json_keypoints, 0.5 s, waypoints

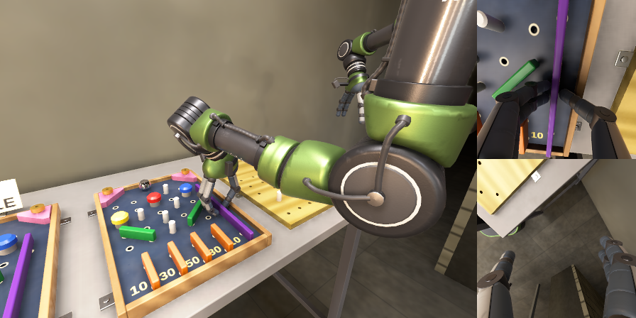R 684 -52 185, 0 0 -100, 100 0 0, 126, tips 0 -75 146, 12 74 147, -12 74 147. L 360 433 18, -2 4 -100, 54 -84 -5, 14, tips 0 13 143, 12 -18 146, -12 -18 146. Base. Camera -129 412 336, 93 -5 -36, -5 -100 0
{"right": {"points": [684.8, -51.6, 305.2, 611.4, -51.8, 185.4, 757.5, -51.8, 185.0], "thumb": [0.0, -74.8, 145.6], "index": [11.5, 73.6, 146.7], "middle": [-11.5, 73.6, 146.7]}, "left": {"points": [362.4, 427.6, 137.6, 369.2, 418.9, 17.0, 351.2, 447.2, 18.6], "thumb": [0.0, 12.7, 143.1], "index": [11.5, -17.8, 146.5], "middle": [-11.5, -18.2, 146.3]}, "base": [0.0, 0.0, 0.000]}

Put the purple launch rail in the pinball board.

{"right": {"points": [684.6, -51.8, 305.0, 611.1, -52.0, 185.3, 757.2, -52.0, 184.8]}, "left": {"points": [362.1, 428.5, 139.6, 368.1, 421.4, 19.1, 352.4, 446.0, 20.4], "thumb": [0.0, 11.9, 145.2], "index": [11.5, -12.4, 146.4], "middle": [-11.5, -13.2, 146.2]}, "base": [0.1, -0.1, 0.000]}
